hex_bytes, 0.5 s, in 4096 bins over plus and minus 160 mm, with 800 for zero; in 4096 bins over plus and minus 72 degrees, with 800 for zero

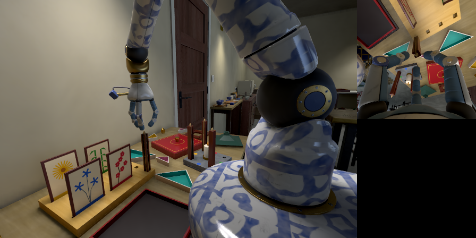R -134 148 565, 1 100 0, -1 0 100, 36, tips 0 -26 147, 23 13 147, -22 13 146. Base. Camera 364, -1 23 97, 100 3 0

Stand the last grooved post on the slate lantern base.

808802B297F980A802BEB800800800800800800800800800800800800
